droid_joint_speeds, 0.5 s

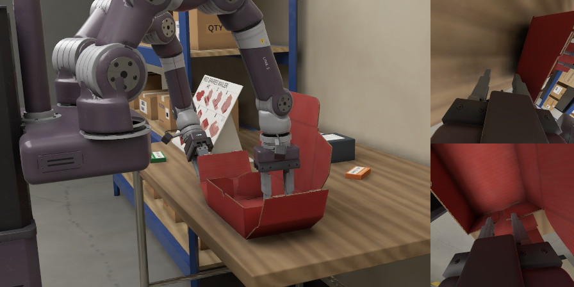R joints -11 27 51 79 -1 21 -67, 431 -115 83, 3 0 -100, 98 -20 3, 40. L joints 32 49 41 74 49 50 -76, 394 249 49, 5 -66 -75, -2 -75 66, 49. Torso joints 777. Base. Camera -133 -1180 494, 35 91 -23, 93 -37 -3

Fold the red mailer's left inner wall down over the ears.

[0.00, 0.00, 0.00, 0.00, 0.00, 0.00, 0.00, 0.56, -0.24, -0.17, 0.13, 0.15, 0.30, -0.02, -0.08, 0.36, 0.000, 0.000, 0.000, 0.000]
